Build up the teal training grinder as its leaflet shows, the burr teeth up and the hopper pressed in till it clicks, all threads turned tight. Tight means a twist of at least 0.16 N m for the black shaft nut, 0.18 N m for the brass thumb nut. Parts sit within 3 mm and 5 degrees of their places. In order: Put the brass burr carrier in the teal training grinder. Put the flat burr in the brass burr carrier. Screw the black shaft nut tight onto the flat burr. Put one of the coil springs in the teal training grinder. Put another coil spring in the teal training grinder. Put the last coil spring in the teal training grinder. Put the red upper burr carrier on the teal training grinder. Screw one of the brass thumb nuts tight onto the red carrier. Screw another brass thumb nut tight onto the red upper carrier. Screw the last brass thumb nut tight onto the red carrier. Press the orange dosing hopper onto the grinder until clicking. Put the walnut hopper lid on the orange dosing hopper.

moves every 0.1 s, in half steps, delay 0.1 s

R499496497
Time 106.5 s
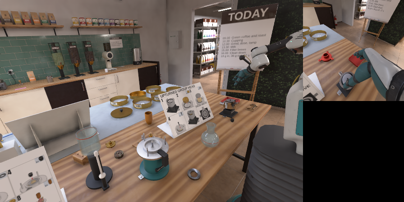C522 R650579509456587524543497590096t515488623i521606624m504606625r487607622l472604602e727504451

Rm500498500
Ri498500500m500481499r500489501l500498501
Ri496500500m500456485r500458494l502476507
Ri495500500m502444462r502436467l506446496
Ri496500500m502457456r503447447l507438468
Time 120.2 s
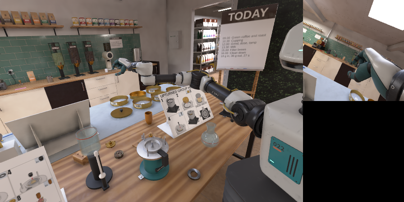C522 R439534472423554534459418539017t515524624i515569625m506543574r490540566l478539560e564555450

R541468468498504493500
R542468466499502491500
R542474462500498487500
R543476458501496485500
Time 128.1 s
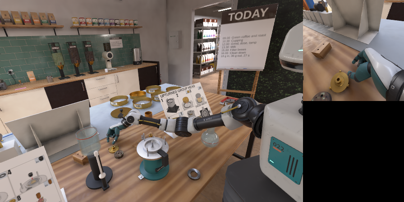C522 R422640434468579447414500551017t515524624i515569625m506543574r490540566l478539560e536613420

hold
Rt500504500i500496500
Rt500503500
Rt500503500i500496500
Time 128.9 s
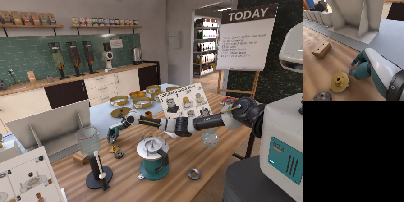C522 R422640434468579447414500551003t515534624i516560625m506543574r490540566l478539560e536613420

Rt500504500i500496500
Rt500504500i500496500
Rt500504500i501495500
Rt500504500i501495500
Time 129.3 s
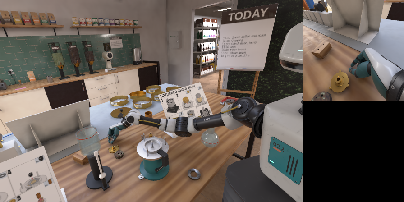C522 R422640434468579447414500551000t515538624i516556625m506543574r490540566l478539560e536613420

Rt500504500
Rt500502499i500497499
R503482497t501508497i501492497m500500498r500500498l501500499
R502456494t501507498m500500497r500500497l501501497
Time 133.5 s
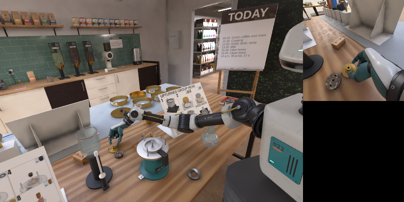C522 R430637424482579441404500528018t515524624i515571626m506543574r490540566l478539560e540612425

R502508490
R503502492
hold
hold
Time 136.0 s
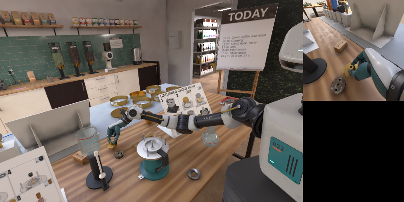C522 R428629422482579441405500530005t514531624i516559626m506543569r490540561l479539555e537611423

R469396486500510500500t502513496i502487495m500500497r500501498
R469394485500510500500t502514496m500500497r500501498l500501498
R470398483500510500500
R473400481500510500500m500501498r499501499l500501499
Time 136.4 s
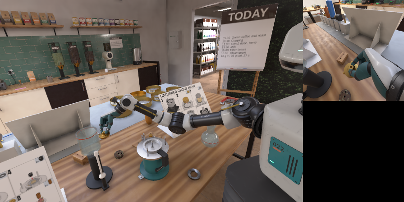C522 R421609419478579443407500537005t514532624i516558625m506544565r491540558l479540553e526604416

R476408483500510500500t503514496r499501499l500501499
R480418484502508501500
R487442489
R496468494r500502499l500501500
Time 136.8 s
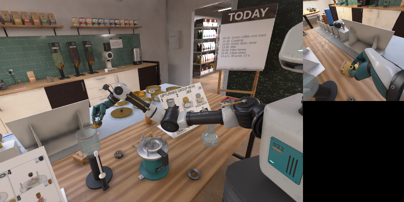C522 R415591416474579444410501543005t515532624i516558625m506545563r490541557l478541551e516592407

R501488498499502502500
hold
hold
R505494498
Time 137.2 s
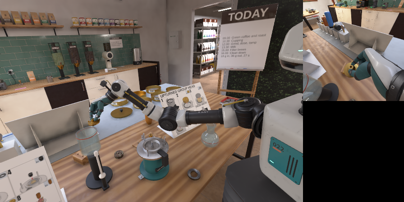C522 R414588415473579444410500544005t515532624i516558625m506545563r490543556l478542551e515590405

B495503499
B485507498
R510492497 B473513497
B463518496
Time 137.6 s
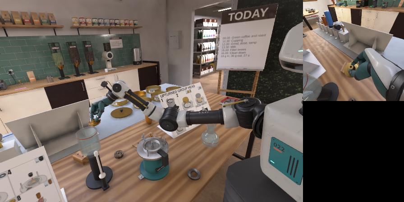C522 R417589415473579444410501544005t515532624i516559625m506545563r490543556l478542551e522591405

B455522495
B448525494
B443528493
B439530492
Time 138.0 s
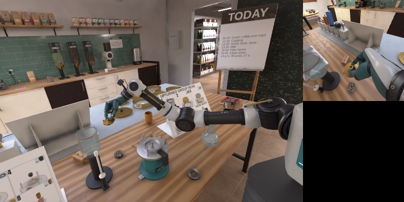C522 R438587413472579445411500545005t515532624i516559625m506545563r490543556l478542551e539591402

B439530492
B442528493
B446527494
B451524494
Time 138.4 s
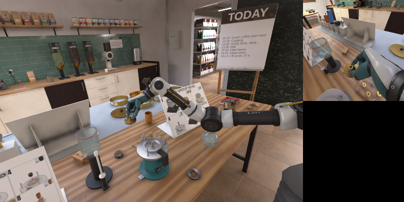C522 R467587411470579446412500547005t515532624i516559625m506545563r490543556l478542551e568590398

B459520495
B468516496
B478511497
hold
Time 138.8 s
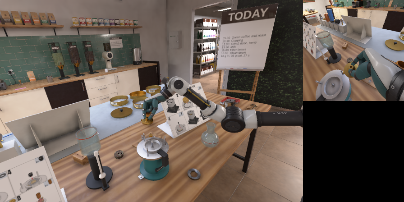C522 R488587409470578446413500549005t515532624i516559625m506545563r490543556l478542551e588590393

hold
hold
hold
hold
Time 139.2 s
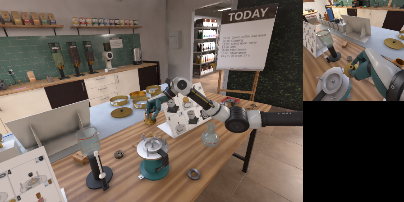C522 R490588409470579446413500549005t515532624i516559625m506545563r490543556l478542551e590590393

hold
hold
hold
hold
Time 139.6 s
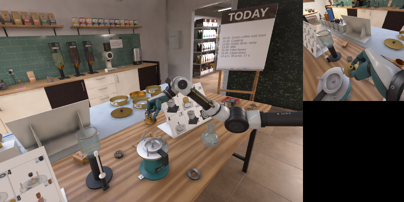C522 R490587409470579446413500549005t515532624i516559625m506545563r490543556l478542551e591590393

hold
hold
R506496472500508500500
R507500445500518500500
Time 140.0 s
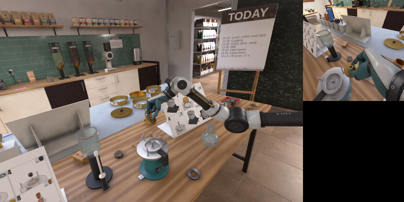C522 R490588409470579446413500549005t515532624i516559625m506545563r490543556l478542551e591590393

R509506416500526500500
R510506403500530500500
R509510405500530500500
R508512420500526500500
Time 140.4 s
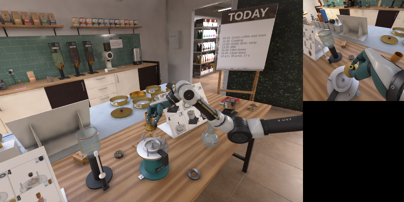C522 R491589392460578453424500565005t515532624i516559625m506545563r490543556l478542551e591604381

R505522451501516498500
R503526480
R503522499
R504512499
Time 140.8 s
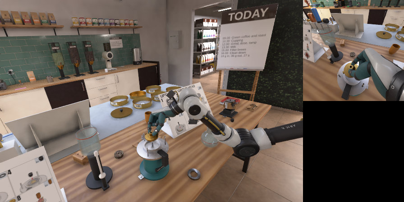C522 R491594384456579457431500572005t515532624i516559625m506545563r490543556l478542551e591609375

hold
R503496497
hold
hold
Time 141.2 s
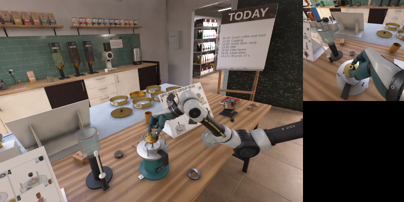C522 R491596384456579457430500572005t515532624i516559625m506545563r490543556l478542551e592610375

hold
hold
R503494499499500502500
R504496501499502508500
R507498505497502514500
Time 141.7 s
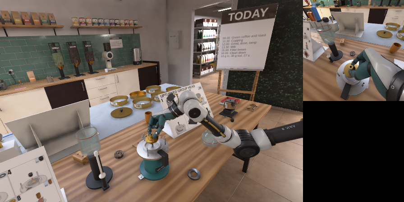C522 R491596384456579457430500572005t515532624i516559625m506545563r490543556l478542551e592610375

R507502505
R504502501
R501504498499498502500
R501508496
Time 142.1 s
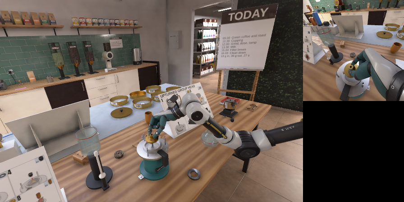C522 R492597385451575456431497572005t515532624i516559625m506545563r490543556l478542551e595614378

R503508499
R504506499
R504504499
R503506499
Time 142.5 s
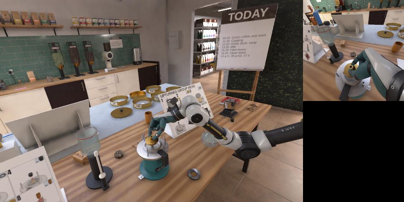C522 R491600385451575456431497572005t515532624i516559625m506545563r490543556l478542551e596615378

R503506499
R503508499
R503506497
R503510497t501513496
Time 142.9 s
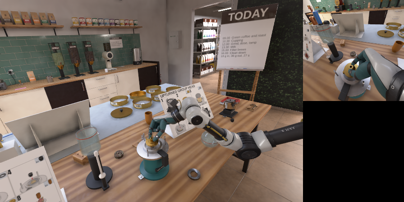C522 R491602385451575456431497572005t516532624i516558625m506545563r490543556l478542551e597616379

R503494499
hold
hold
hold
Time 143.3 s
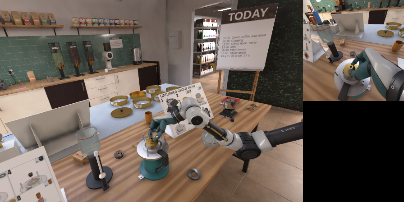C522 R491602385451575456431497572005t516532624i516559625m506545563r490543556l478542551e597616379

hold
hold
R503496499
R503498499
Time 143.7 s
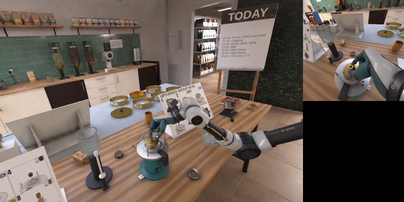C522 R492602385451575456431497572005t516532624i516559625m506545563r490543556l478542551e597616379

R501502496501500498500
R501502496
R503502497
R505502498
